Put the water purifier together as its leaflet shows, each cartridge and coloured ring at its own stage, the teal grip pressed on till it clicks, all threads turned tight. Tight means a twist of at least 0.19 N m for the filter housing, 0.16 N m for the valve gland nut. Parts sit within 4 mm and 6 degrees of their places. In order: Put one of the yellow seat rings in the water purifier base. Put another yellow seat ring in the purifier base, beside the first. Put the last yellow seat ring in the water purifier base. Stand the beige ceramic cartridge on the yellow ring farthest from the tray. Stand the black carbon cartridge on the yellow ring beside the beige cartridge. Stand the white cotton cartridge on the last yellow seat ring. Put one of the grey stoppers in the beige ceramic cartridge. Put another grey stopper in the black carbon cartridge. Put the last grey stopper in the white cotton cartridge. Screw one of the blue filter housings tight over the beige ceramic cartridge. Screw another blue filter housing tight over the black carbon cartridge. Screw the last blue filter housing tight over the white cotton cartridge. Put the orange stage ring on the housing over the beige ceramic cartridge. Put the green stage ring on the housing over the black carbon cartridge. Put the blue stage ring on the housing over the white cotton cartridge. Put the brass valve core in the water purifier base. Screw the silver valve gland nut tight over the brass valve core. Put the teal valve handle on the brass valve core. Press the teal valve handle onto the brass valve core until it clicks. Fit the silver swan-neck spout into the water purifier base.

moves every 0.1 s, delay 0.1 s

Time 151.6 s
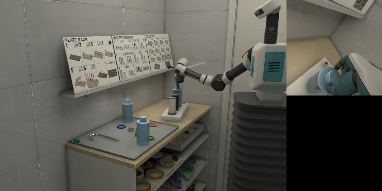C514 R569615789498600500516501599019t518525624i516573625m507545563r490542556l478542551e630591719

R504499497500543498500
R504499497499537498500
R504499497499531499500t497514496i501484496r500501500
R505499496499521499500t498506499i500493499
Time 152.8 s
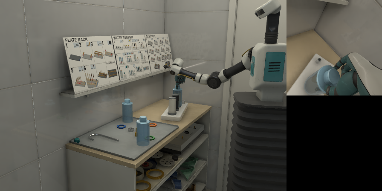C514 R570615788500600500515500599026t518520624i516576625m507545565r490541557l478541552e630591719

R501498498500445501500r500498503l500500503
R501498498500443501500r500500502
R501497498499442501500
R501497498499443500500i501498500r500501501l501499501
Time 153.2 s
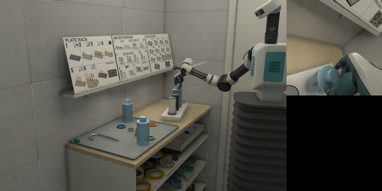C514 R571616788501600500442500581027t517519624i515577626m507544569r490540560l478541555e651594730

R500497498499445501500r500501501
R500497498499449501500i501497500
R501497499499453501500t498505500i500499500m500500505r500500505l501499504
R501497499499457501500t499504499i500496499
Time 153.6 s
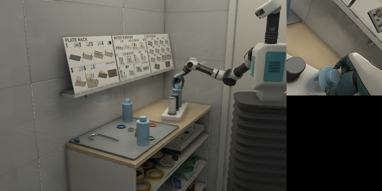C514 R571615788501600500403501524026t516519624i515576626m507544570r490540562l479540557e658585739

R501498500499462501500t500509498i501490498m500500502r500500502l500499501
R500498499499475501500t501513497i502484497m500500497r500500497l500500497
Rt501514497i502484497r500500497l501500497
Rt500515497i502484497m500500497r500500497l501501497
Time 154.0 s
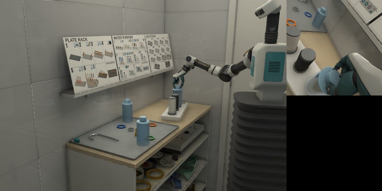C514 R570615788500600500401500487020t516524624i516572625m507544571r490540563l479539557e651580740

Rt499516497i501485497m500500497r500500497l501501498
Rm500500497l500500498
R501498499500506500500t500516496m500500497r500500497l500500498
R501498499500519500500i502484496m500500497r500501497l500500498
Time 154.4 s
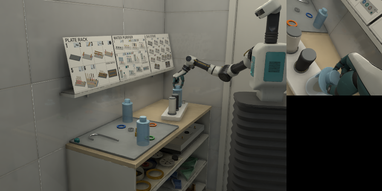C514 R570615788500600499401500490019t515524624i515572625m507544567r490540560l479540554e652580740

R501498499501532500500
R501499499501541500500m500500497r500501498l500501498
R501499499500545500500
R501499499500550500500
